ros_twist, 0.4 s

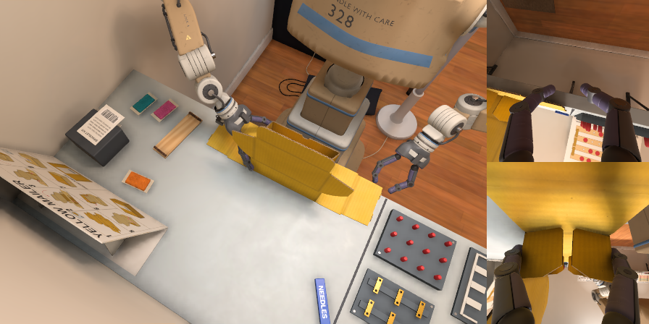R 385 -105 34, -3 72 -69, -100 -4 0, 126, tips 0 -77 144, 0 74 146. L 285 258 -20, 67 -17 -72, -3 97 -26, 40, tips 0 28 146, 0 -28 147. Base. Camera 784 57 873, -35 -20 -91, -51 86 1

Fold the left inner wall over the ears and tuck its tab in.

right_twist: {linear: {x: 0.000, y: 0.000, z: 0.000}, angular: {x: 0.00, y: 0.00, z: 0.00}}
right_gripper: {position: 0.120}
right_thumb: {thumb_x: 0.000, thumb_y: 0.000, thumb_z: 0.000}
right_index: {index_x: 0.000, index_y: 0.000, index_z: 0.000}
left_twist: {linear: {x: 0.001, y: -0.001, z: -0.001}, angular: {x: -0.01, y: 0.00, z: 0.00}}
left_gripper: {position: 0.040}
left_thumb: {thumb_x: 0.000, thumb_y: 0.000, thumb_z: 0.000}
left_index: {index_x: 0.000, index_y: 0.000, index_z: 0.000}
cmd_vel: {linear: {x: 0.000, y: 0.000}, angular: {z: 0.000}}
